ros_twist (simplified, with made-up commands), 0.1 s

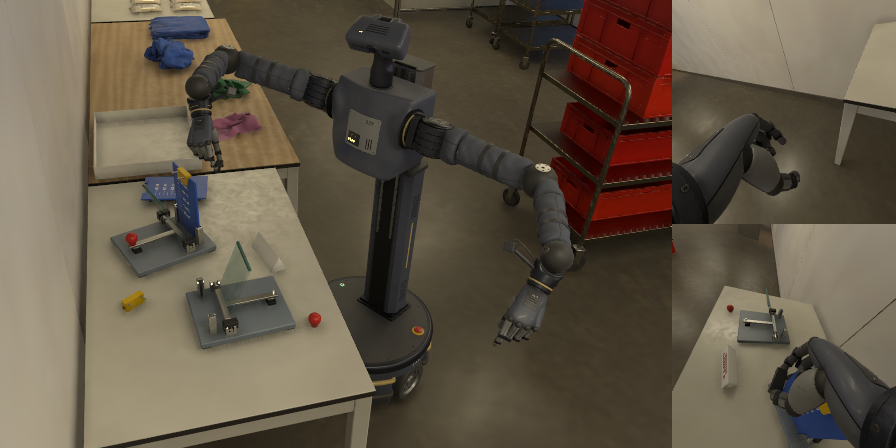R 520 -214 1065, -18 25 -95, 82 57 0, 19, tips 15 24 124, 16 70 125, 6 45 62, -10 42 56, -22 42 51. L 432 694 943, 9 -30 -95, -94 -33 1, 30, tips 15 -16 124, 15 -77 126, 7 -44 74, -10 -40 66, -22 -39 60. Base. Camera 1549 1099 1986, -64 -53 -56, -66 75 5

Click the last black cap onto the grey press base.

right_twist: {linear: {x: 0.159, y: 0.172, z: -0.023}, angular: {x: -0.03, y: 0.01, z: -0.77}}
right_gripper: {position: 0.003}
right_thumb: {thumb_x: 0.000, thumb_y: 0.000, thumb_z: 0.000}
right_index: {index_x: 0.000, index_y: 0.000, index_z: 0.000}
right_middle: {middle_x: 0.000, middle_y: 0.000, middle_z: 0.000}
right_ring: {ring_x: 0.000, ring_y: 0.000, ring_z: 0.000}
right_little: {little_x: 0.000, little_y: 0.000, little_z: 0.000}
left_twist: {linear: {x: 0.000, y: 0.000, z: 0.000}, angular: {x: 0.00, y: 0.00, z: 0.00}}
left_gripper: {position: 0.030}
left_thumb: {thumb_x: 0.000, thumb_y: 0.000, thumb_z: 0.000}
left_index: {index_x: 0.000, index_y: 0.000, index_z: 0.000}
left_middle: {middle_x: 0.000, middle_y: 0.000, middle_z: 0.000}
left_ring: {ring_x: 0.000, ring_y: 0.000, ring_z: 0.000}
left_little: {little_x: 0.000, little_y: 0.000, little_z: 0.000}
cmd_vel: {linear: {x: 0.000, y: 0.000}, angular: {z: 0.00}}
